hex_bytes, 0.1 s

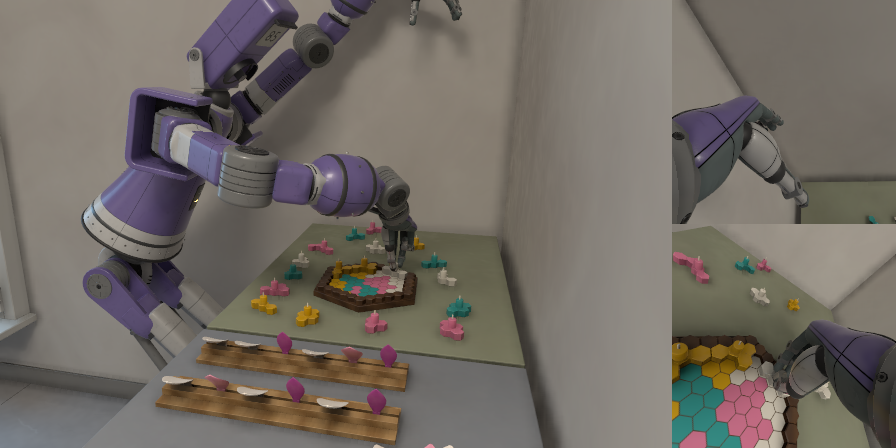R 136 402 1106, 2 100 1, 41 -2 91, 7, tips 15 35 124, 24 56 126, 6 58 125, -10 42 60. L 248 -149 1391, 20 95 -23, -97 18 -14, 96, tips 15 12 123, 21 -106 124, 4 -106 125, -13 -107 122. Base. Camera 1251, 0 27 96, 100 -1 0

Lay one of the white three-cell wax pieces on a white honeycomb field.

7F87FD80E800800800FFF800800800800800800800800800800800800800800800800800800000800800800800800800800800800800800800800800800
